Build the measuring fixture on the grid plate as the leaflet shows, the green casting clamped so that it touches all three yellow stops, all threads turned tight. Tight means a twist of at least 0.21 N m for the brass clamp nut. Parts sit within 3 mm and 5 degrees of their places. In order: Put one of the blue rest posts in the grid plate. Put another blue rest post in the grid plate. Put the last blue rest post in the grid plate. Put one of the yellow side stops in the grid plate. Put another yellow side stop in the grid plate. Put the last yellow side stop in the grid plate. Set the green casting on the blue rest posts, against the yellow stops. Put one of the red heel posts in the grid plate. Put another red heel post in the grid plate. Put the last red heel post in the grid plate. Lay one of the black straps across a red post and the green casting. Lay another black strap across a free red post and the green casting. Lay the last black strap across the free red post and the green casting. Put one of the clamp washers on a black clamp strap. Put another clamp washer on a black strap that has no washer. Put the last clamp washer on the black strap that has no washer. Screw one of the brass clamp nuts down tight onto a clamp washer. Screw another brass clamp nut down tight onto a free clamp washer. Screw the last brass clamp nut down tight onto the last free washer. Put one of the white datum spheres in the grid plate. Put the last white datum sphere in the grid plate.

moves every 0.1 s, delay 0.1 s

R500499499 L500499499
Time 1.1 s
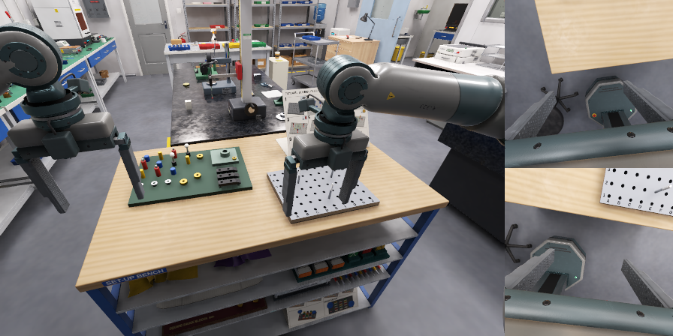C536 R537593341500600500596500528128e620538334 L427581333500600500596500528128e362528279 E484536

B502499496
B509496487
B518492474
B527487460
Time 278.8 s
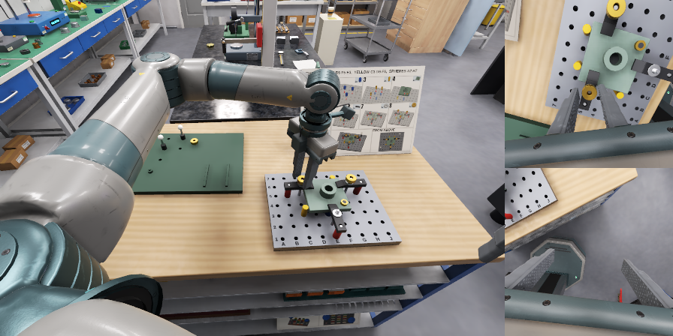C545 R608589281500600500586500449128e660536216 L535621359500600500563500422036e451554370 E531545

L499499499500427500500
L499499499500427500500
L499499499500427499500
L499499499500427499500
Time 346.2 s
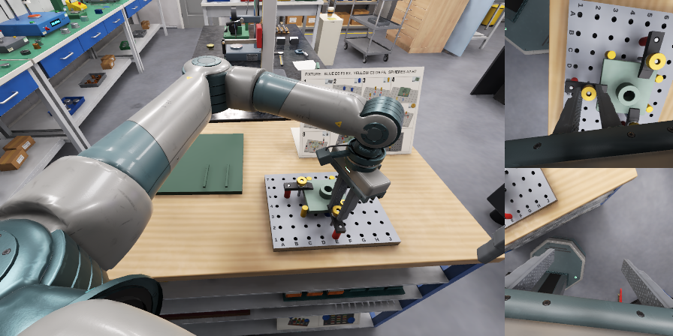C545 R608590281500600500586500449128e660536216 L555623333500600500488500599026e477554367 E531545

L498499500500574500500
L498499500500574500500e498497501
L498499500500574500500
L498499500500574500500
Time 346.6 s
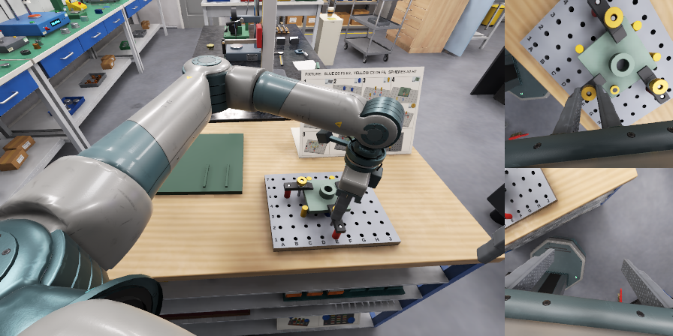C545 R608590281500600500586500449128e660536216 L555622333500600500563500577026e477553367 E531545

L498499500500574500500
L498499500500574500500
L498499500500574500500
L498499500500572500500
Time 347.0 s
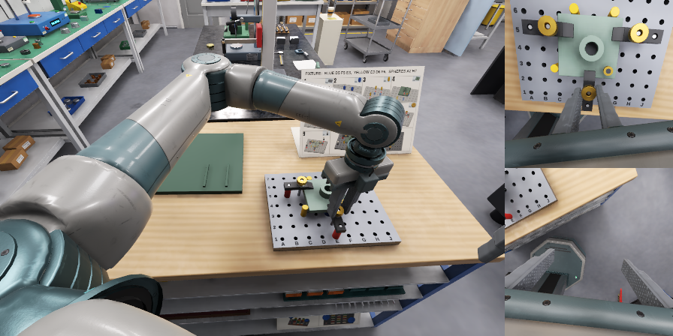C545 R608590281500600500586500449128e660536216 L555622333500600500600500507026e477553368 E531545

L498499500500556500500
L498499500500534500500
hold
hold
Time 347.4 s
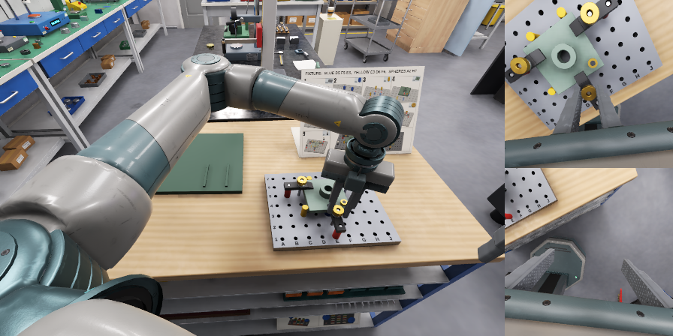C545 R608590281500600500586500449128e660536216 L554622333500600500592500461026e477553368 E531545

hold
hold
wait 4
L498499500500509500500
L498499500500519500500e501496500
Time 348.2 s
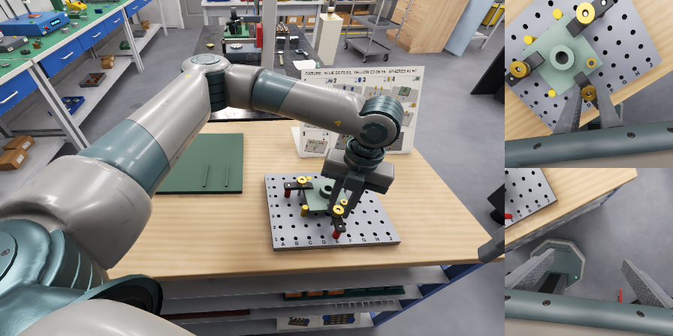C545 R608590281500600500586500449128e660536216 L554622333500600500591500459026e476553368 E531545

L498499500500526500500
L498499500500530500500
L498499500500531500500
L498499500501531500500
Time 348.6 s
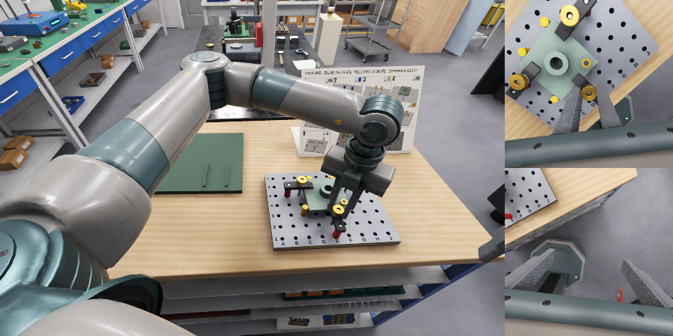C545 R608589281500600500586500449128e660536216 L554622333500600500577500437026e476552368 E531545

L498499500501532500500
L498499500501530500500
L498499500500523500500
hold
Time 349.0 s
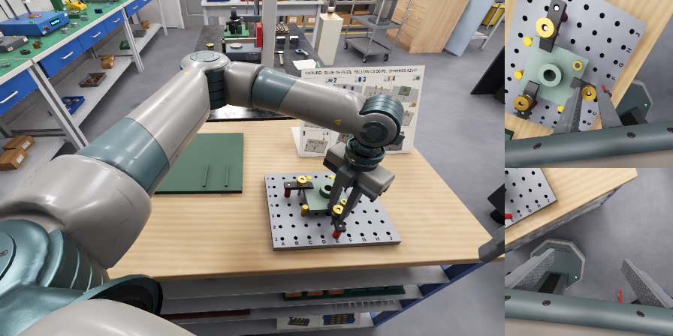C545 R608589281500600500586500449128e660536216 L554622333500600500554500416027e476552368 E531545

hold
hold
hold
hold
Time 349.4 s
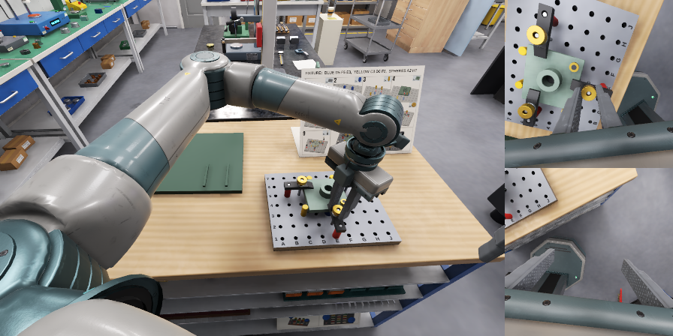C545 R608589281500600500586500449128e660536216 L554622333500600500547500412027e476552368 E531545

L498499500501501500511
hold
L499499500500501500500
hold
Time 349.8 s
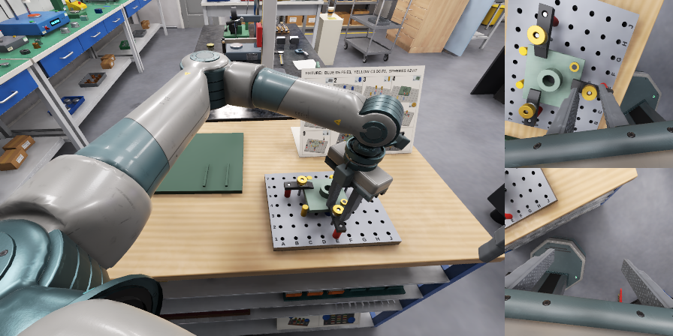C545 R608589281500600500586500449128e660536216 L554622334500600500546500411038e477552368 E531545

L499498499
L498488499
L495478502500498500500
L481472514500493500500
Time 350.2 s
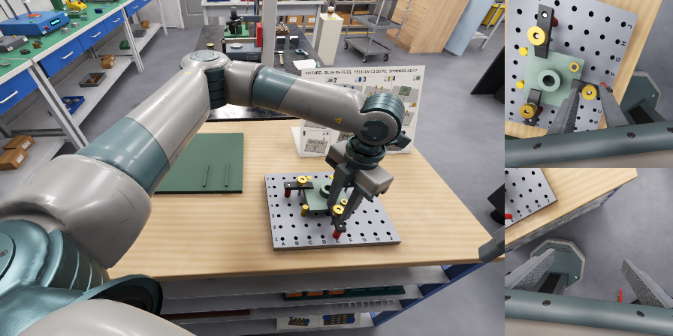C545 R608589281500600500586500449128e660536216 L554619334500600500546500411038e476550368 E531545

L464474527500486500500
L450480538500481500500
L443486543500478500500e434492507
L440491545500476500500e431496504
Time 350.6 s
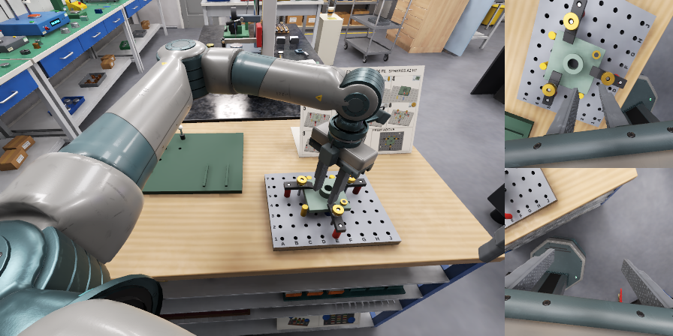C545 R608589281500600500586500449128e660536216 L542612344500600500561500421038e460547370 E531545

L440494545500476500500e433496500
L440496545500475500500
L440498546500475501500
L440498546500475501500
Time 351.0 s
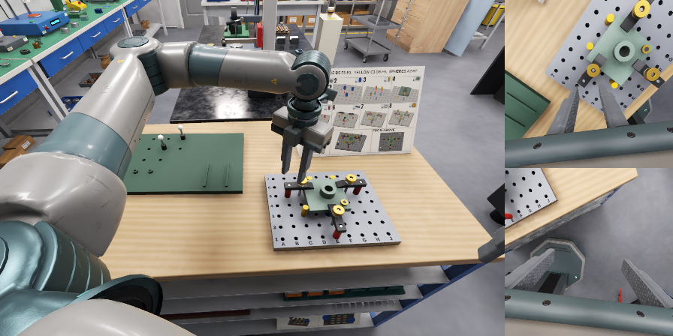C545 R608590281500600500586500449128e660536216 L523611358501600500580499440038e438546369 E531545

L440499546500476501500
L439499546500475500500
L439499545501475500500e445501484
L439499545501475500500e449499483
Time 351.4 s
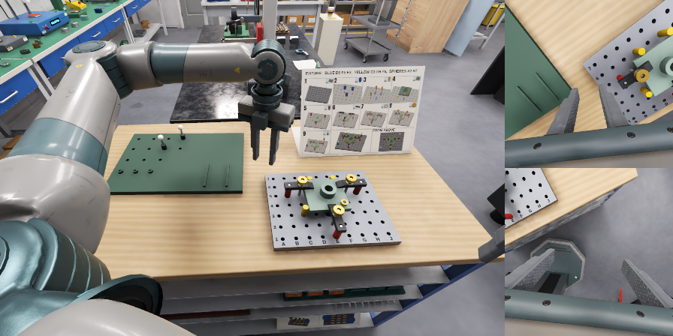C545 R608589281500600500586500449128e660536216 L504611373501600499593499464038e419547365 E531545

L440499545501476501500
L440499545500476501500
L440500546500476501500
L440500546500475500500
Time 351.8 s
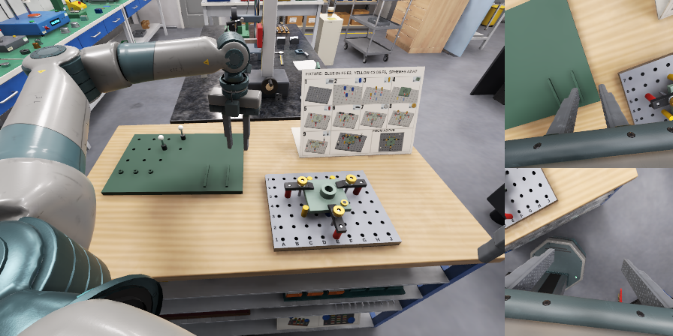C545 R608590281500600500586500449128e660536216 L485611388500600499600500490038e405548359 E531545

L440499546501475500500
L440499545501475500500
L441500545501476501500
L441501545501476501500e486499491
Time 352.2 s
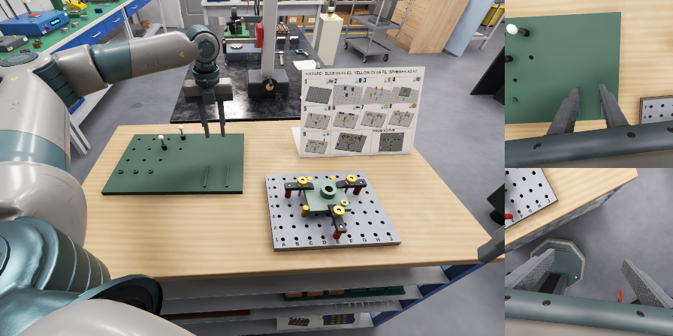C545 R608590281500600500586500449128e660536216 L467612403501600500598499518038e396549354 E531545

L441503545501475501500
L441504545501475501500
L441506544501475500500
L444511542501476500500
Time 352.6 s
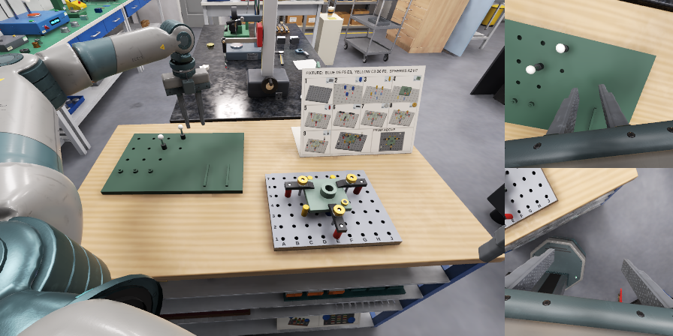C545 R608589281500600500586500449128e660536216 L448612417500600499590500544038e393549352 E531545

L450515538501476500500
L462518529501479501500
L476518519501483501500
L488513509
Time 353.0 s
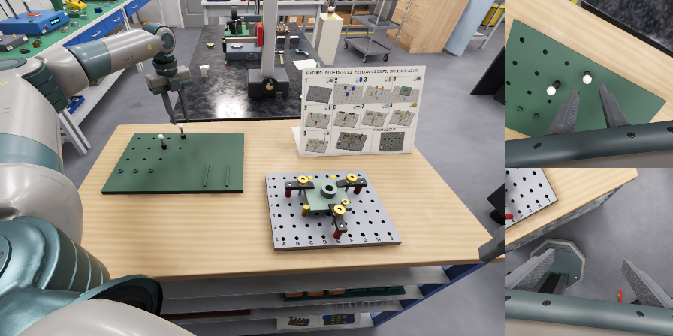C545 R608589281500600500586500449128e661536216 L434618428501600499577500564038e393551353 E531545

hold
hold
hold
L500499499
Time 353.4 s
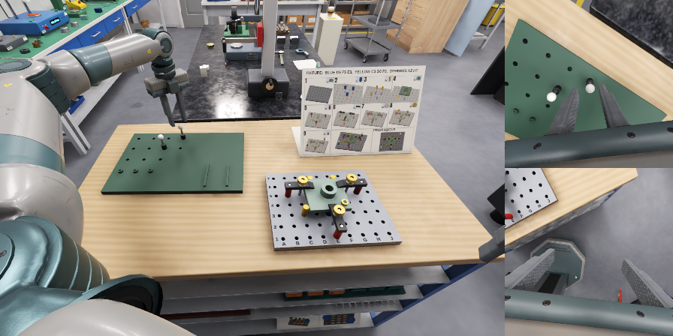C545 R608589281500600500586500449128e660536216 L433620429500600500574500567038e393551353 E531545

hold
L501499499500500500495
L502500499
L503503499
L503511499
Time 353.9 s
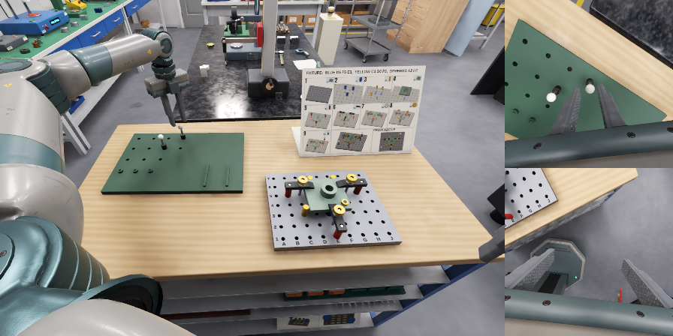C545 R608589281500600500586500449128e660536216 L433620429500600500574500567033e394551353 E531545

L502519499
L501525499
L500528499
L500529499e505507503
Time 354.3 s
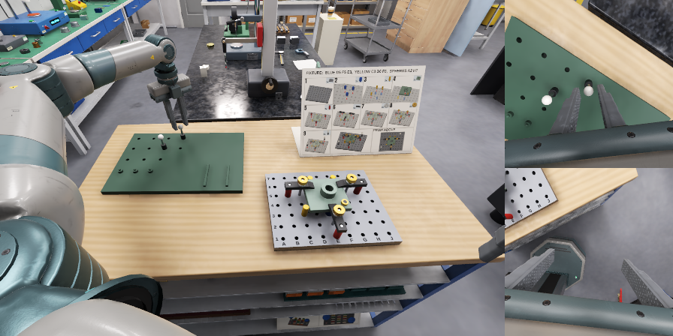C545 R608589281500600500586500449128e660536216 L434626429500600500574500567033e394554353 E531545

L500528499
L500521499
L500514499
hold
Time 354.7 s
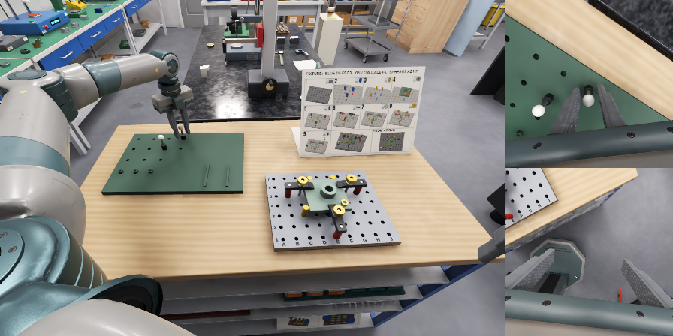C545 R608590281500600500586500449128e661536216 L433636429500600500574500567033e395556354 E531545

L500502498
hold
hold
hold
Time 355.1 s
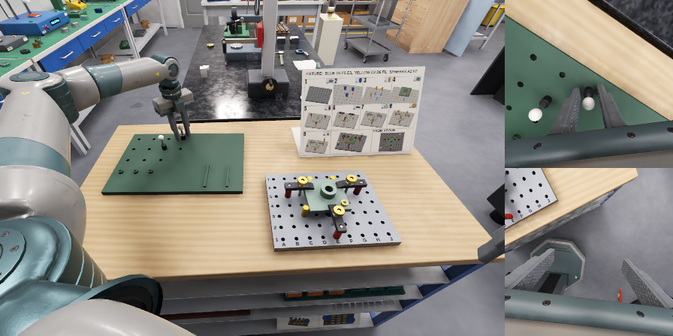C545 R608590281500600500586500449128e661536216 L433637429500600500574500567033e395557354 E531545

hold
hold
L501498498
L502498498
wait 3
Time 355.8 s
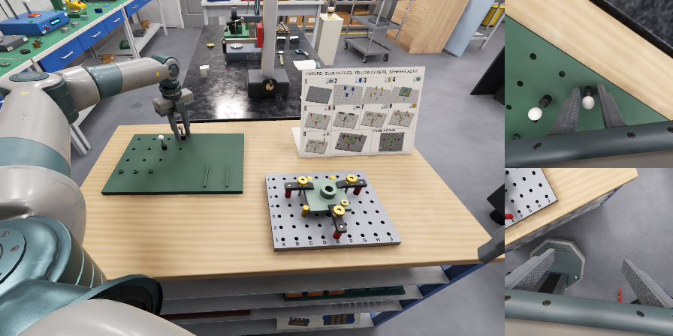C545 R608590281500600500586500449128e660536216 L434637429500600500574500567033e395557354 E531545

hold
L500498499500500500467
hold
hold
hold
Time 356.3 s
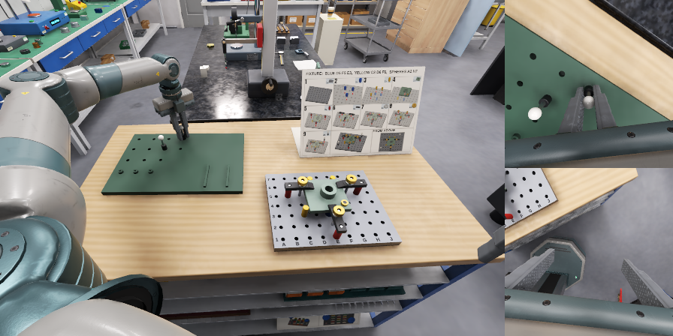C545 R608590281500600500586500449128e661536216 L434637429500600500574500567017e395557354 E531545

L501492498
L500481498
L510472495
L528468489
L547471482
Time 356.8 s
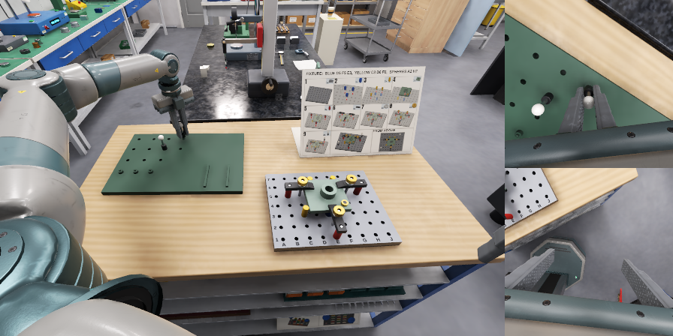C545 R608590281500600500586500449128e661536216 L435632428500600500574500567017e395555353 E531545

L560478477
L567485475
L569490474
L570494474e530497516
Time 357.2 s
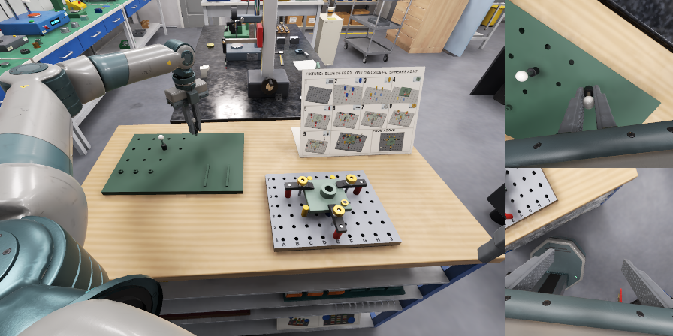C545 R608590281500600500586500449128e660536216 L453625422500600500574500567017e400553357 E531545

L571496474
L571497473
L571497473
L571498473
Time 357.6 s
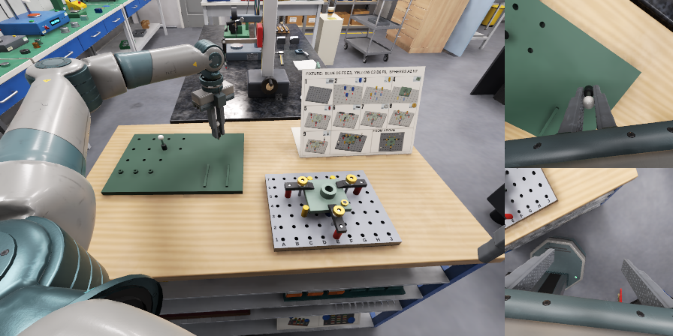C545 R608590281500600500586500449128e660536216 L476624414500600500574500567017e411552362 E531545

L570498474
L570499474
L570499474e552499514
L571499473
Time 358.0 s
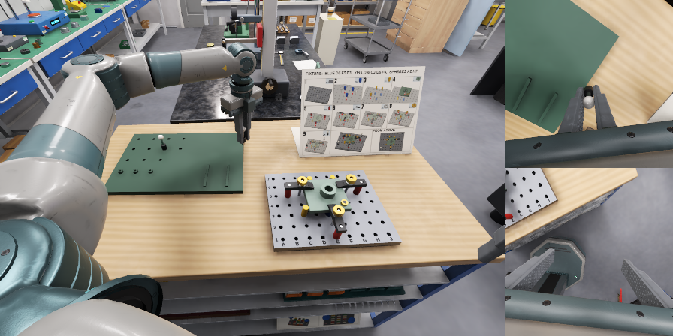C545 R608590281500600500586500449128e660536216 L498624407500600500574500567017e425553367 E531545

L571498473
L571498473
L570499474
L570499474
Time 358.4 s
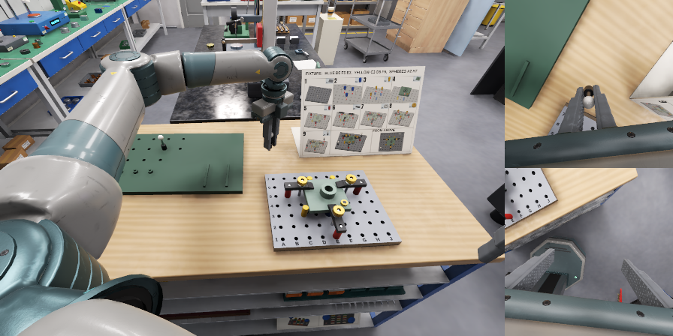C545 R608590281500600500586500449128e660536216 L521624399500600500574500567017e443553370 E531545

L570499474
L570499474
L570500474
L570502474
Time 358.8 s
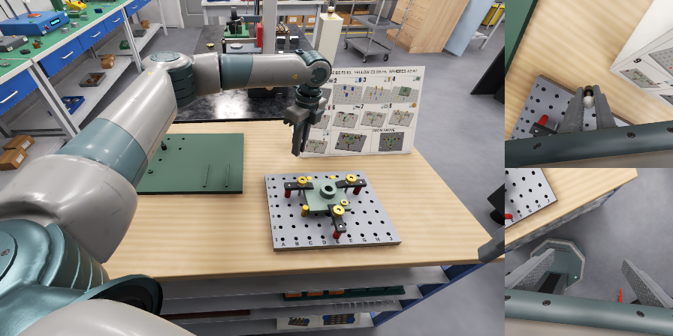C545 R608590281500600500586500449128e660536216 L543624391499600499574501567017e464553370 E531545

L570503474
L568505475
L564507476
L554510479
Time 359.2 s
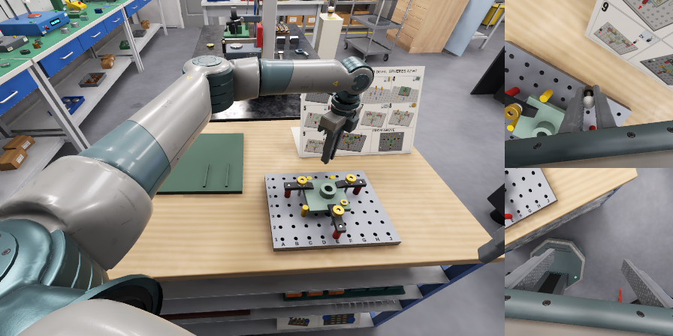C545 R608590281500600500586500449128e660536216 L566625383499600499574501567017e485555365 E531545

L539512484
L524511490
L511507495
hold
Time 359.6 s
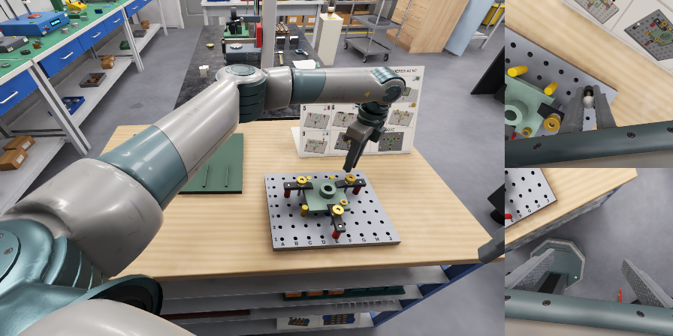C545 R608590281500600500586500449128e659536216 L578629379500600500574500567017e495557361 E531545

hold
hold
hold
hold
hold
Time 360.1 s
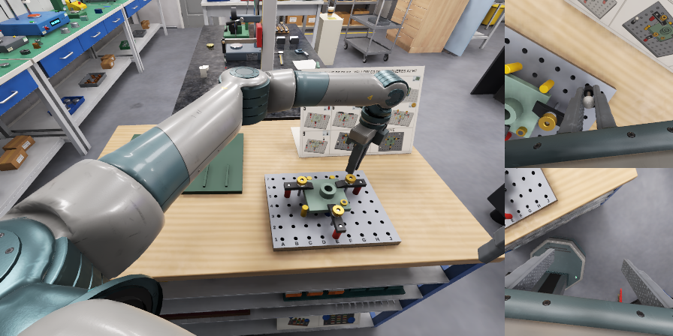C545 R608590281500600500586500449128e660536216 L579630378500600500574500567017e495557361 E531545

L497499500
hold
hold
hold
hold
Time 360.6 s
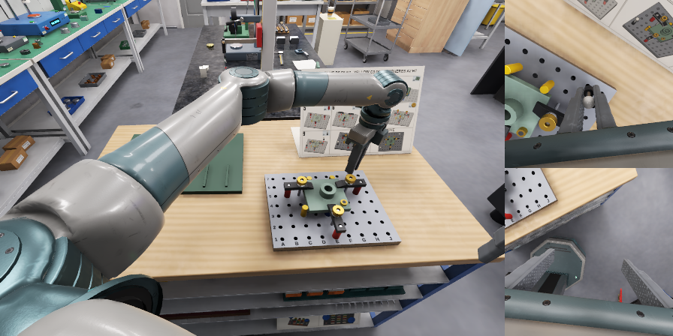C545 R608590281500600500586500449128e660536216 L579630378500600500574500567017e495557361 E531545

L498499499
L497500499
L497501499
L497503499
L498505499
L498506499
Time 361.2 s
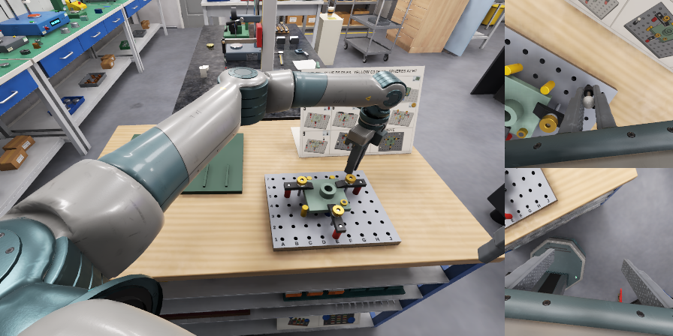C545 R608590281500600500586500449128e660536216 L578631378500600500574500567017e495558361 E531545

L498507499
L498507499
L498507499
L498506500
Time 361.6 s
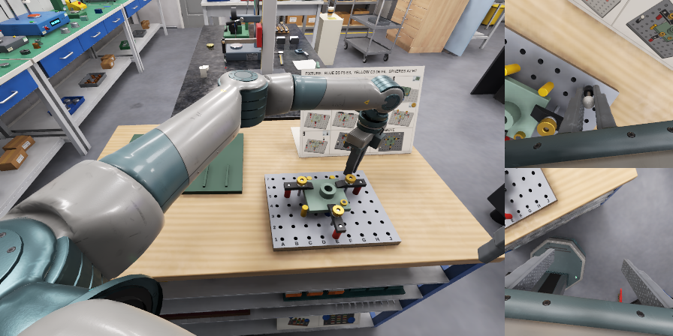C545 R608590281500600500586500449128e660536216 L578634378500600500574500567017e495559361 E531545

L498506500
L499505500
hold
hold
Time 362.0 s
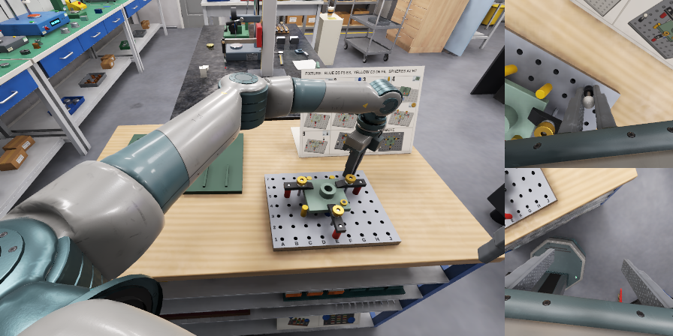C545 R608590281500600500586500449128e660536216 L578635378500600500574500567017e495560361 E531545

hold
L498501499500500500516
hold
hold
hold
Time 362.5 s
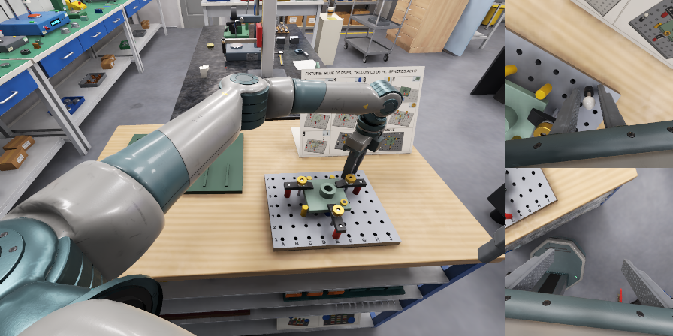C545 R608590281500600500586500449128e660536216 L578636378500600500574500567033e495560361 E531545

L499492500
L499481500
L498464500
L495446500
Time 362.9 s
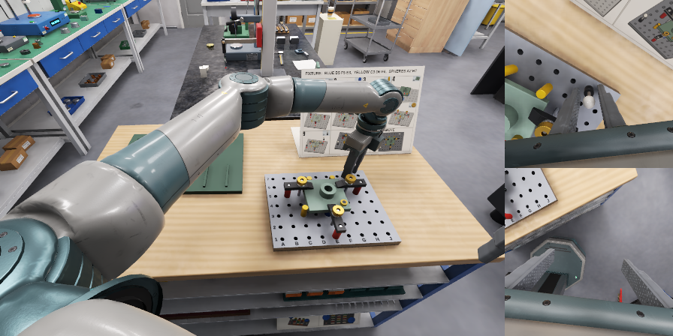C545 R608590281500600500586500449128e660536216 L578633378500600500574500567033e495558361 E531545

L486436502e489462505
L475434504
L459447509
L443466512
